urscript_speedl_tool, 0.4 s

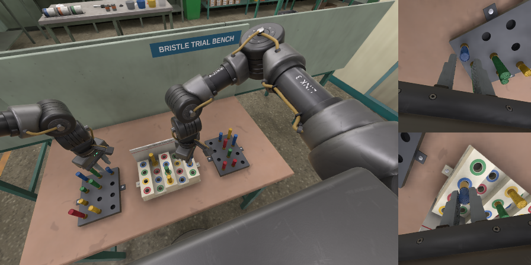R -39 562 310, 0 100 0, -37 0 -93, 16. L -392 595 295, 0 100 -1, -34 -1 -94, 27. Base. Camera 690, 0 79 62, 100 0 0

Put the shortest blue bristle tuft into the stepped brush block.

speedl(in_tool([-0.007, 0.001, 0.015, 0.00, 0.00, 0.00]), a=5) # right
rq_move(255) # right
speedl(in_tool([-0.001, 0.001, 0.019, 0.00, 0.00, 0.00]), a=5) # left
rq_move(194) # left
set_base([0.000, 0.000, 0.000])
